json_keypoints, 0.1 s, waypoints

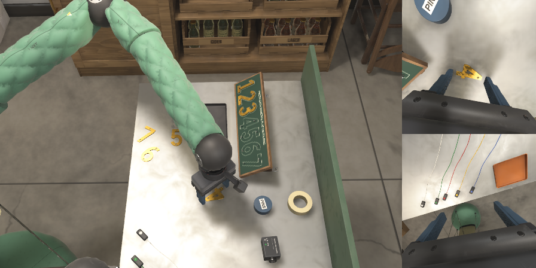R 635 -200 178, 0 0 -100, 0 -100 0, 110. L 812 159 17, 0 0 -100, -74 -67 0, 72. Camera 852 -358 1071, -7 55 -83, 100 8 -3
{"right": {"points": [635.8, -200.3, 298.3, 635.5, -135.5, 178.2, 635.4, -265.5, 178.3]}, "left": {"points": [812.6, 158.9, 136.9, 778.4, 128.1, 16.9, 846.6, 190.3, 17.0]}}

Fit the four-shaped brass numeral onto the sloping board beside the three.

{"right": {"points": [635.3, -200.6, 298.4, 635.2, -135.8, 178.3, 635.1, -265.8, 178.5]}, "left": {"points": [812.2, 158.6, 130.4, 778.1, 127.8, 10.3, 846.3, 189.9, 10.5]}}
